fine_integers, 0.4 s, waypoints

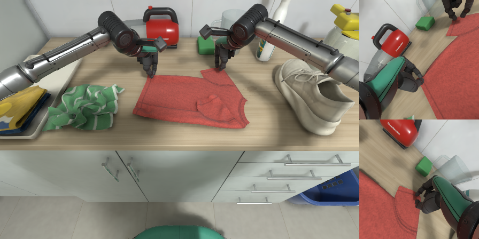R 665 -143 911, 0 -1 -100, 99 10 0, 2, tips 12 35 122, 19 59 126, 6 45 73, -10 40 64, -21 39 59. L 624 98 908, 0 0 -100, -94 33 0, 0, tips 16 -40 123, 17 -54 123, 7 -45 62, -10 -43 56, -22 -42 51. Base. Head 0 46. Camera 131 0 1293, 60 0 -80, 0 -100 0
66492,-14317,91112,21031,23284,-115,169,1186,3536,12199,1854,5874,12644,603,4537,7285,-960,3986,6352,-2147,3894,5934,62444,9762,90848,18153,-25606,-30,0,1587,-3979,12257,1684,-5356,12346,651,-4510,6242,-1032,-4292,5571,-2194,-4219,5082,0,0,0,11,8013

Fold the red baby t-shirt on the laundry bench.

66932,-14386,91304,21037,23272,-109,1302,1343,2676,12356,1643,6649,12692,603,4317,7459,-973,3991,6625,-2139,3889,5985,62442,9764,90840,18150,-25606,-33,0,2087,-7688,10047,2383,-1969,10138,648,-4508,6226,-1054,-4325,5553,-2152,-4179,5126,3,2,3,16,8012
